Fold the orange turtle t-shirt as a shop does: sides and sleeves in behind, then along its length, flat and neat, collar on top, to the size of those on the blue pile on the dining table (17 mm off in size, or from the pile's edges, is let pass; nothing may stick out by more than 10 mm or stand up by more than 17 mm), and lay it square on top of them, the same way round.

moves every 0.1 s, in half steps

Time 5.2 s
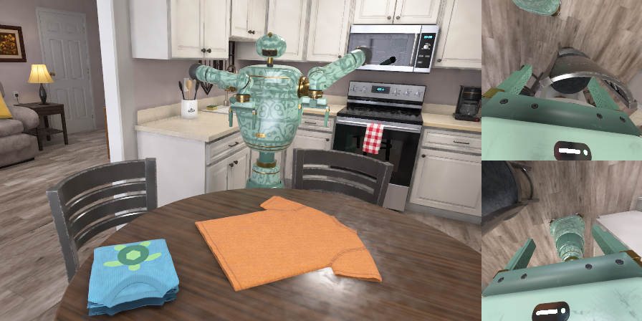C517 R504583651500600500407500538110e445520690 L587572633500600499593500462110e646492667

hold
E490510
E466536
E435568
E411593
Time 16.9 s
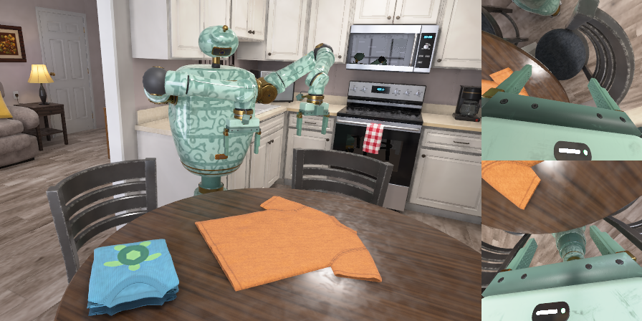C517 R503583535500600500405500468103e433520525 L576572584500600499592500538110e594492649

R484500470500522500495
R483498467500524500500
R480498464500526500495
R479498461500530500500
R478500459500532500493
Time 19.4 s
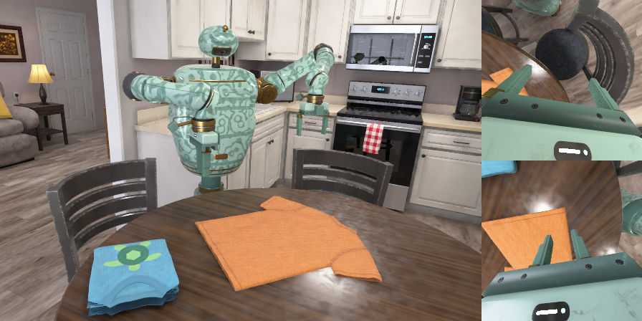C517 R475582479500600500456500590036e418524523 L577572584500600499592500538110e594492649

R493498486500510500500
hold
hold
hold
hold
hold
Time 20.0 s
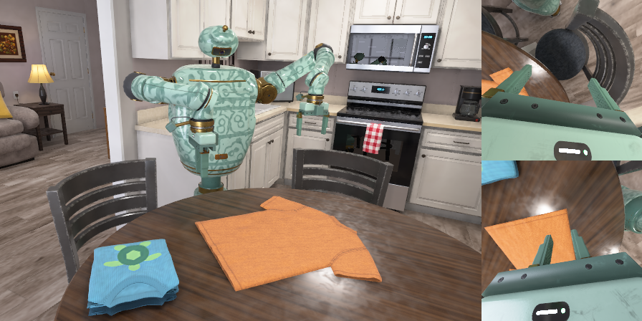C517 R474582477500600500459500591036e419524523 L576572584500600499592500538110e594492649

hold
L503498503
L508496506497498501500
L516494509
L523494512495496502500e504512532
L528496516494496504500e506516539
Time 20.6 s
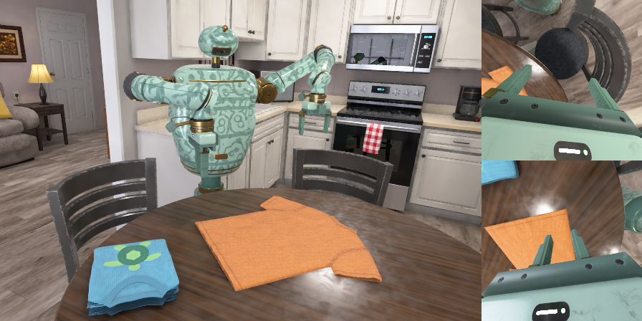C517 R474582477500600500459500591036e419524522 L580571585499600497592502540110e595494654

L529496519493496506500e507524546
L530498521493498506500e510532550
L528502522491500507500e509540551
L524506521489500511500e509546551
L518512518488504513500e511556548
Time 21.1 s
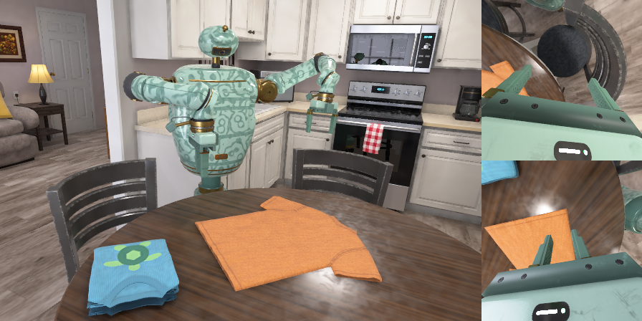C517 R474582477500600500459500591036e419524522 L587572590492599489591512540110e597503667

L513518512488508514500e514566540
L502524505488512514500e515574532
L493528497487516516500e516582519
L479530487487522516500e517584507
L469528476488528514500e519582486
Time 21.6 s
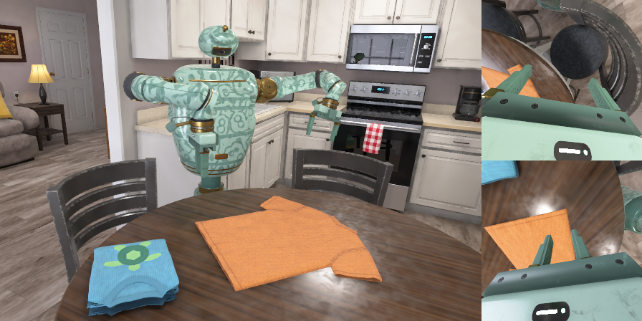C517 R474582477500600500459500591036e419524523 L587578591476595479592529526110e601523674

L460526466486534514500e521580470
L450522458485540511500e519578458
L442518452486546507500e519564443
L436512450486548503500e515550428
L433506447486554498500e514536419
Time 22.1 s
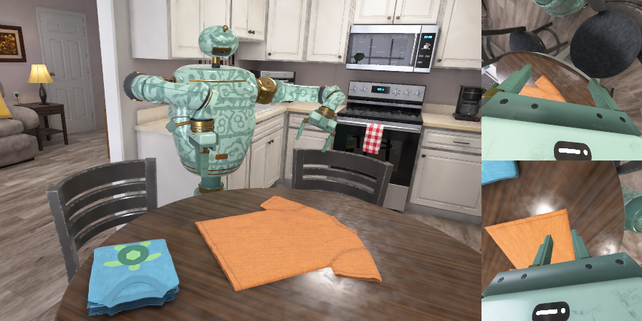C517 R474582477500600500459500591036e419524523 L574584580460590480592538488110e606541662

L433502448487556495500e510522409
L439496453489554489500e506502407
L445492460491552485500e501490409
L452490465492550482500e497478412
L459488468492548477500e493466417
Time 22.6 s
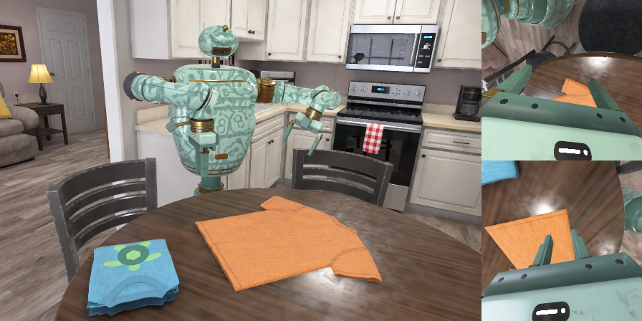C517 R474582477500600500459500591036e419524523 L559583568463592492577526442110e607542638

L468488472493546475500e488458424
L479486476495542474500e487452436
L486486481498538473500e486450445
L493486484498532473500e482452449
L497484486499528476500e485452463
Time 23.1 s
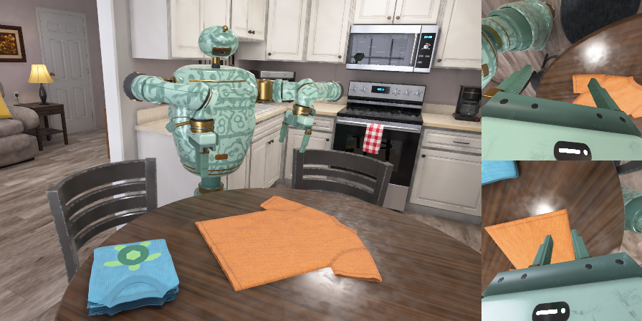C517 R474582477500600500459500591036e419524523 L553580561484599499555508417110e603530621

L502488490500522478500e484456470
L503488493499518482500e487466475
L505490493500514485500e489472485
L504492495500508489500e490478487
L503494499500504494500e494486493
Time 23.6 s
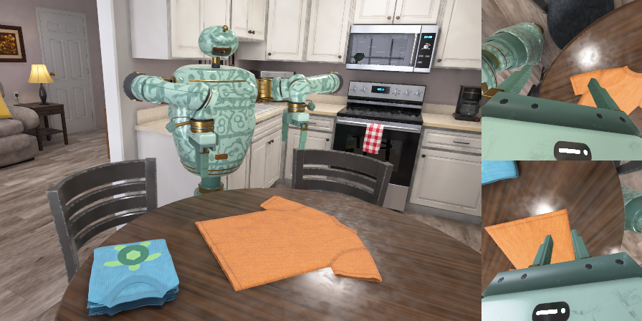C517 R474582477500600500459500591036e419524523 L554577559499600500542500409110e600521615

hold
hold
hold
hold
L494502489500500500491
L487504475500500500478
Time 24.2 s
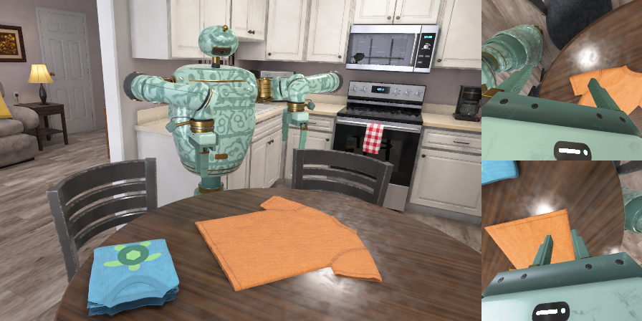C517 R474582477500600500459500591036e419524523 L554577558500600500542500409110e599520614

L480506464
L478506459499500502485
L476508453
L475508451498500499485
L472508447
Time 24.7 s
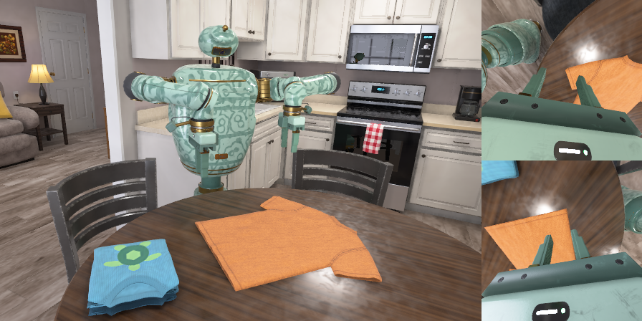C517 R474582477500600500459500591036e419524523 L548579547500600500541500409058e593521603

L471508449498500499487
L474508453
L477508456499502502491
L481508462
L484506470498500499500
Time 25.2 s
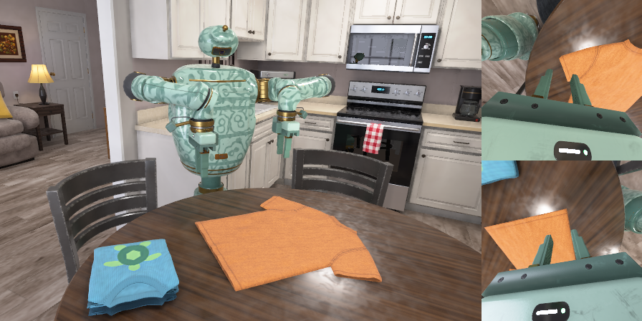C517 R474582477500600500459500591036e419524523 L542582534499600501541501409036e585523592

L492500484
hold
L499498502
hold
hold
hold
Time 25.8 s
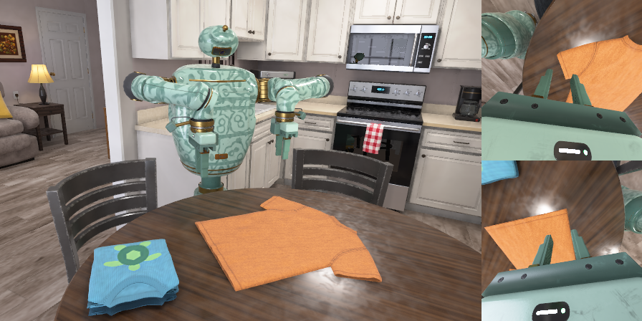C517 R474582477500600500459500591036e419524523 L541582532500600500541500409036e583523591

R499504502 L500504500
R500516500e497516497 L500516500e503518497
R500534500e497530492 L500532500e507538494
R500550500e496542490 L500548500502500501500e511552494
R501554498e494544489 L501554498e509554493
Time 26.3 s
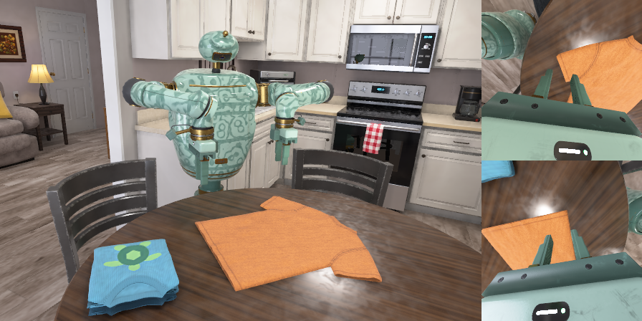C517 R474587477500600500459500591036e418530521 L541587532500600500541500409036e584530590

R500554500e496544490 L499556502e509554493
R497544501e495536491 L499544502e509544493
R499536502e495534491 L500536500e509538493
R499536502e494536489 L502536501e509538493
R499540502e494540489 L501542503e511542494
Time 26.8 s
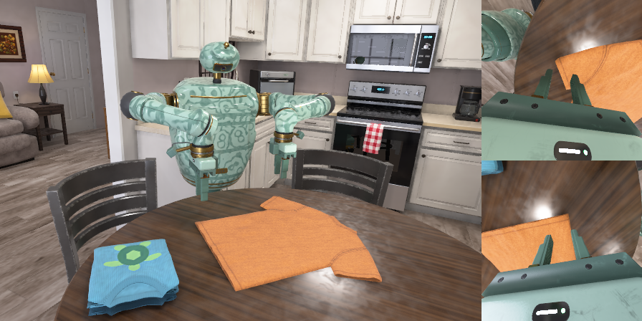C517 R475601477500600500458500591036e416540519 L541601532500600500541500409036e587542588

R498536499e493534491 L499538502e509540493
R499526502e493528491 L497528501e509532495
R498514504e494520493 L498514504e508520497
R499502502 L499502502
R499496502 L499496502
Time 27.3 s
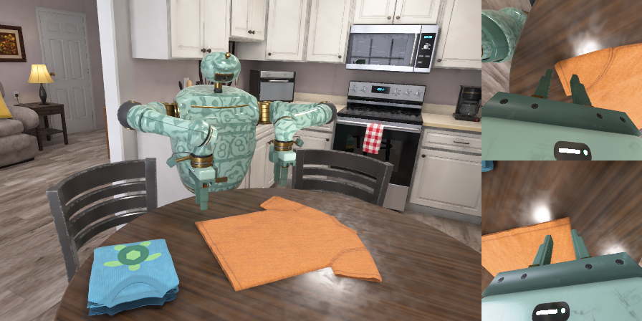C517 R474607477500600500459500591036e414547517 L541607532500600500541500409036e589549587

hold
hold
R500504500 L500504500
R499510502 L500510500
R500516504 L497516501498500499500
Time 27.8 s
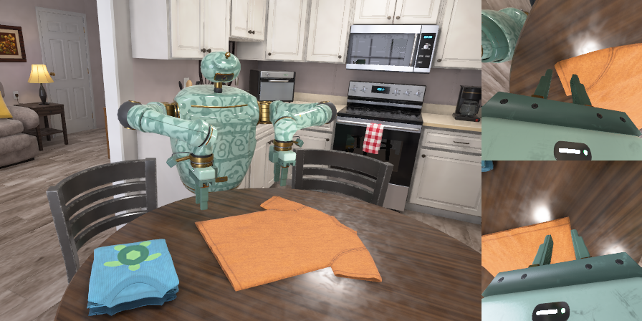C517 R474608477500600500459500591036e414547517 L541608532500600500541500409036e588550586

R500524504 L496524500
R499528502 L496528498
R498532504 L496532498
R498530504 L496530498
R498526504 L496526500
